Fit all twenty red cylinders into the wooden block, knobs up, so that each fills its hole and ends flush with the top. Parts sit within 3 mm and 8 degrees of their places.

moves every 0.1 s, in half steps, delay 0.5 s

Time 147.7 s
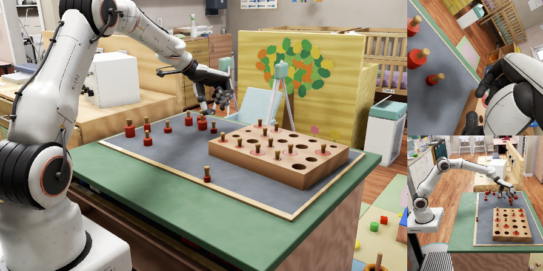C521 R516594559531593481566493574017t524540655i524594657m509562605r486557593l470556585e444503449

R490528527504490500500
R496516510
hold
hold
hold
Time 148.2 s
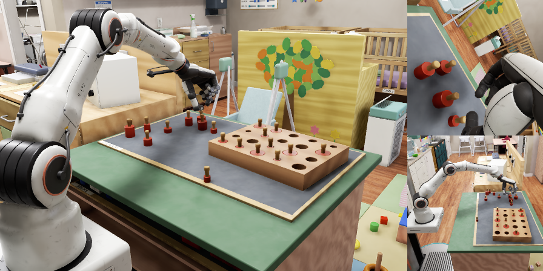C521 R504598583534594490545493589017t524540655i524594657m509562605r486557593l470556585e443515461

hold
hold
R504508498t500505500i501495500
R506518499
R503526499i501495500
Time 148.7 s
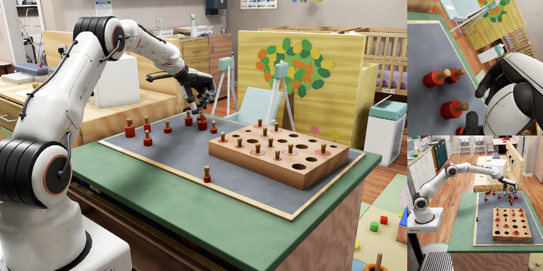C521 R503602587534594493541492591017t524540655i524594657m509562605r486557593l470556585e443517463

R501524498t500502500i500494500
R499518497
R499510497t500502500i500494500
R499504497t500503500i501494500
Rt500503500i501494500
